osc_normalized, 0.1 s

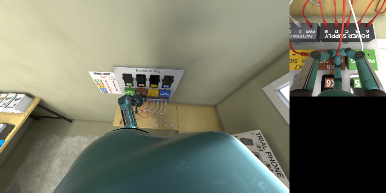R 505 -209 209, 62 -42 -66, 76 53 37, 9, tips 0 -12 151, 11 6 151, -12 7 151. Base. Head -30 57. Camera 90 -34 909, 47 -27 -84, -49 -87 0

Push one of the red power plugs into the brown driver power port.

[-0.003, -0.002, 0.003, -0.044, -0.063, -0.002, 1.00, 0.000, 0.000, 0.000, 0.000, 0.000, 0.000, 0.000, 0.000, 0.000, 0.000, 0.000, 0.000, 0.000, 0.000]
